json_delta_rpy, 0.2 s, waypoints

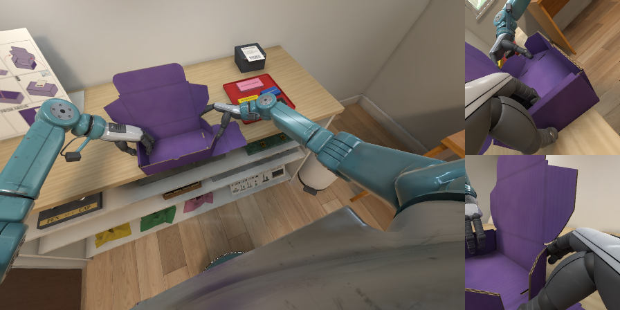R 589 -110 28, -13 77 -62, 88 38 30, 89, tips 20 -4 125, 21 100 125, 4 99 125. L 572 120 29, 0 -4 -100, 1 100 -4, 14, tips 16 -34 123, 23 -62 125, 5 -63 124. Base. Camera 155 -26 528, 49 -21 -84, -39 -92 0

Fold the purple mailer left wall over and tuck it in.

{"right": {"position": {"x": -6.3, "y": 0.5, "z": -8.0}, "rotation": {"roll": 0.9, "pitch": -6.5, "yaw": 3.5}, "grip": 1.00, "thumb": {"thumb_x": -22.0, "thumb_y": -13.0, "thumb_z": -7.0}, "index": {"index_x": -0.1, "index_y": -0.1, "index_z": 0.0}, "middle": {"middle_x": 0.0, "middle_y": -0.1, "middle_z": 0.0}}, "left": {"position": {"x": 0.8, "y": 0.1, "z": 0.6}, "rotation": {"roll": 0.0, "pitch": 0.0, "yaw": 0.1}, "grip": 0.26, "thumb": {"thumb_x": -1.0, "thumb_y": 6.0, "thumb_z": 1.0}, "index": {"index_x": -1.0, "index_y": -6.0, "index_z": 0.0}, "middle": {"middle_x": -1.0, "middle_y": -6.0, "middle_z": 1.0}}, "base": {"forward": 0.3, "left": 0.1, "turn_left": 0.0}}
